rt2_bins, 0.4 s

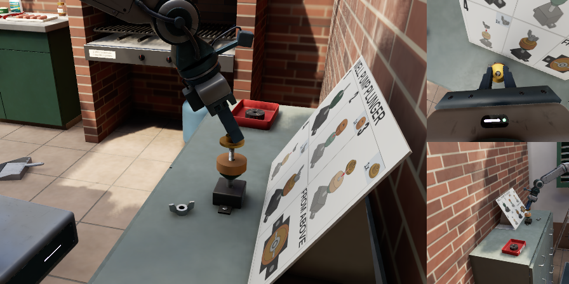R 504 270 146, 40 24 -89, 52 -86 0, 23. Camera 656 -344 432, -27 86 -44, 95 30 2

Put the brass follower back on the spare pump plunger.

0 128 128 121 128 128 128 226
